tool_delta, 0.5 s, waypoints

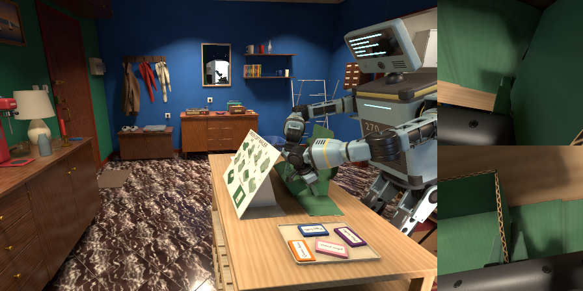R 367 503 1224, -12 99 -1, -9 -1 100, 4. L 438 513 992, 47 88 4, -9 0 100, 4. Base. Camera 1351, 0 28 96, 100 1 0

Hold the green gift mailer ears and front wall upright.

R504499456501499499523 L507499512499498498501 B500500500
